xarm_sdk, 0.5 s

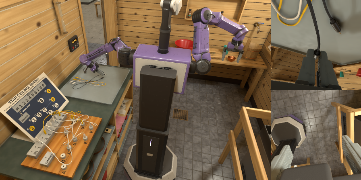R 348 -472 361, 0 0 -100, 0 -100 0, 94. L 328 553 85, 25 -62 -74, 93 37 1, 11. Base. Camera -996 -84 1023, 76 19 -62, 24 -97 1
right.set_servo_cartesian([348.4, -472.3, 361.0, 179.9, 0.0, 0.0])
right.set_gripper_position(850)
left.set_servo_cartesian([328.0, 552.5, 84.6, 179.6, 42.3, 111.5])
left.set_gripper_position(96)
base.move(0.0, 0.0, 0.0)

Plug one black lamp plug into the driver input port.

right.set_servo_cartesian([348.3, -472.6, 360.5, 180.0, 0.0, 0.0])
left.set_servo_cartesian([327.2, 552.0, 147.8, 179.8, 42.7, 111.6])
left.set_gripper_position(0)
base.move(0.1, 0.0, 0.0)
